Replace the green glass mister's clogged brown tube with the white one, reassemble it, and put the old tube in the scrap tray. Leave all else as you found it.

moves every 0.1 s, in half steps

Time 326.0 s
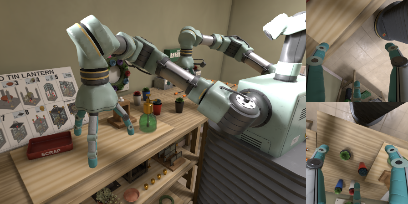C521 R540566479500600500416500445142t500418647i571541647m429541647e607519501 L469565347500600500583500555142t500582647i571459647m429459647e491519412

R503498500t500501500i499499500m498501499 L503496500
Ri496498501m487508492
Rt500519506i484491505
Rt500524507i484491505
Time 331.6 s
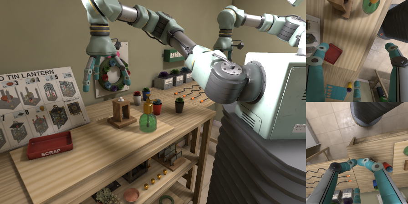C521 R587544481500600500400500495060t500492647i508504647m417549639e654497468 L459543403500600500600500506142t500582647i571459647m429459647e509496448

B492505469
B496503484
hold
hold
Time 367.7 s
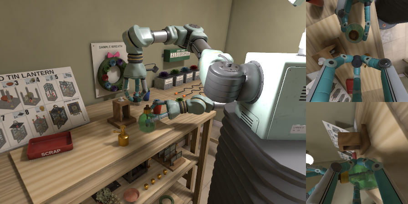C521 R497594448402521498519585451049t500492647i509503647m431539648e624580450 L483567430500600500583500444020t500519646i516490646m485491646e543506465

L381494406500478500500e345492462
L381496403499478502500e349498452
L381498403499478502500e355502444
L381508403499478502500
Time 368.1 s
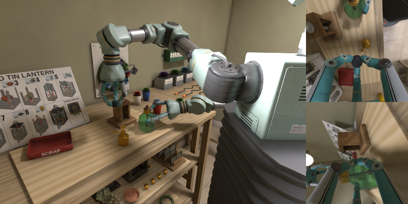C521 R497594448402521498519585451049t500492647i509503647m431539648e625580450 L461567414500600500590500456020t500519646i516490646m485491646e519504458

L387524408499478502500
L404558419499482502500
L424590435500486503500
L452620458e432594476
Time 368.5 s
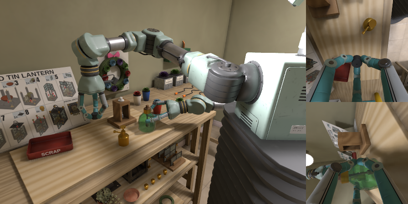C521 R497594448402521498519585451049t500492647i509503647m431539648e625580450 L446577402500600500593500464020t500519646i516490646m485491646e499511449

L473634476i487509493
L492638488502498501500
L499628494500498500500
L503602497
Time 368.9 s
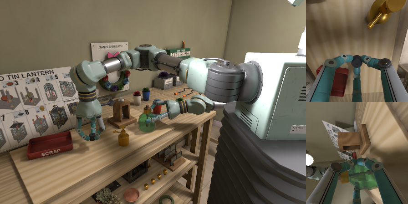C521 R497594448402521498519585451049t500492647i509503647m431539648e625580450 L444598400500600500594500465020t500519646i517491646m485491646e494527448

L503572497
L503540497
hold
hold
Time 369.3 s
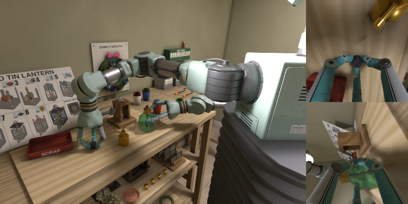C521 R497594448402521498519585451049t500492647i509503647m431539648e625580450 L444606400500600500594500466020t500519646i517491646m485491646e493534448

hold
hold
L501496498500498500500t500492497i490507495m510506495
L501496498500496500500t500497499i496502499m503502499
Lt500501500i501500500m499500500
